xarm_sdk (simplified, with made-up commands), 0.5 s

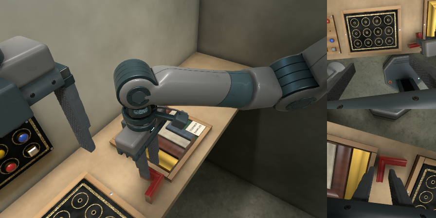R 565 32 66, -1 0 -100, -5 100 0, 34. L 564 231 300, 0 0 -100, 0 -100 0, 128. Base. Camera 342 271 553, 43 -61 -67, -84 -54 -5
right.set_servo_cartesian([565.1, 32.1, 65.7, -179.9, -0.4, -176.9])
right.set_gripper_position(226)
left.set_servo_cartesian([563.5, 231.0, 300.3, 179.9, 0.1, 0.0])
left.set_gripper_position(850)
base.move(0.0, 0.0, 0.0)

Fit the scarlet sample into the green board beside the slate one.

right.set_servo_cartesian([564.6, 32.0, 47.6, -179.9, -0.3, -176.9])
left.set_servo_cartesian([563.5, 230.7, 300.3, 180.0, 0.1, 0.0])
base.move(0.0, 0.1, 0.0)
